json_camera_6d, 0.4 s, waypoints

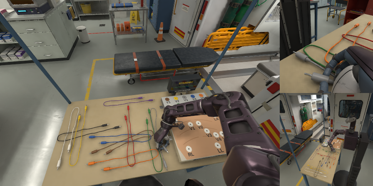R 127 298 606, 25 93 28, -90 33 -29, 2, tips 14 27 90, 17 46 92, 6 37 55, -8 34 50, -18 34 45. Base. Head -7 49. Camera 1508, 0 -65 -76
{"arm": {"position": [0.127, 0.298, 0.606], "rotation": [0.360, 0.177, -0.916, -0.898, 0.332, -0.289], "gripper": 0.002, "thumb": [0.014, 0.027, 0.090], "index": [0.017, 0.046, 0.092], "middle": [0.006, 0.037, 0.055], "ring": [-0.008, 0.034, 0.050], "little": [-0.018, 0.034, 0.045]}, "base": [0.000, 0.000, 0.000], "head": [-0.119, 0.861]}

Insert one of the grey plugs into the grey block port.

{"arm": {"position": [0.142, 0.224, 0.555], "rotation": [0.346, 0.384, -0.856, -0.925, 0.291, -0.244], "gripper": 0.000, "thumb": [0.016, 0.044, 0.081], "index": [0.018, 0.031, 0.081], "middle": [0.006, 0.038, 0.054], "ring": [-0.008, 0.035, 0.048], "little": [-0.018, 0.034, 0.044]}, "base": [0.000, 0.000, 0.000], "head": [-0.119, 0.861]}
